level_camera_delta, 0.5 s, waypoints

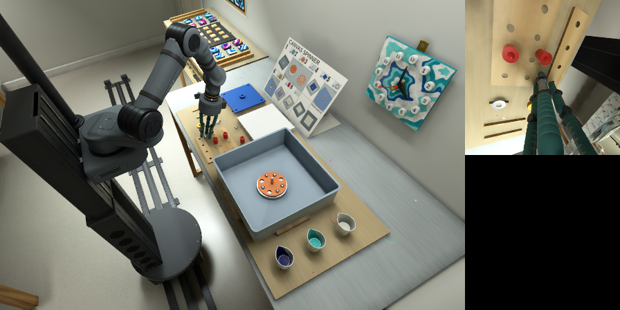R -204 880 857, -27 95 -13, -5 -15 -99, 26. Base. Camera 1737, -7 77 63, 100 9 0

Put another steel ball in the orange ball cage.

R498508498500500500497
